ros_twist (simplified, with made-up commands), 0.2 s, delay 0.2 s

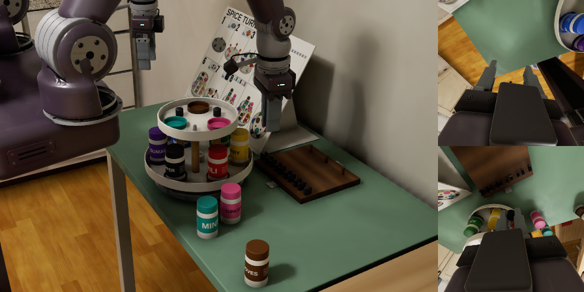R 469 -212 166, 1 -1 -100, -37 -93 1, 17. L 410 197 200, 0 0 -100, -67 -74 0, 60. Base. Camera -275 -1000 704, 53 69 -48, 79 -61 0

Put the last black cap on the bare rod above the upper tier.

right_twist: {linear: {x: -0.128, y: 0.101, z: 0.044}, angular: {x: 0.00, y: -0.01, z: -0.44}}
right_gripper: {position: 0.000}
left_twist: {linear: {x: 0.000, y: 0.000, z: 0.000}, angular: {x: 0.00, y: 0.00, z: 0.00}}
left_gripper: {position: 0.060}
cmd_vel: {linear: {x: 0.000, y: 0.000}, angular: {z: 0.00}}
